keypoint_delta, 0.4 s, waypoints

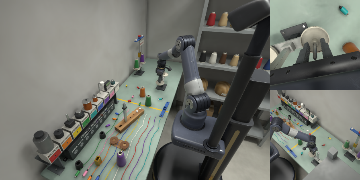R 217 701 1168, 0 100 0, -39 0 -92, 31. Base. Camera 830, -1 57 82, 100 2 0

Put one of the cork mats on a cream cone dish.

R495417482 B500500500
